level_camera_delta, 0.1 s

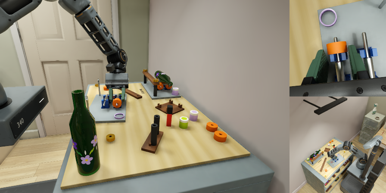R -112 257 620, 6 79 -61, -100 0 -9, 39. Base. Camera 317, 0 37 93, 100 -1 0

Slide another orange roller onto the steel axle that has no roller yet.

R502476511507504497505 B500500500
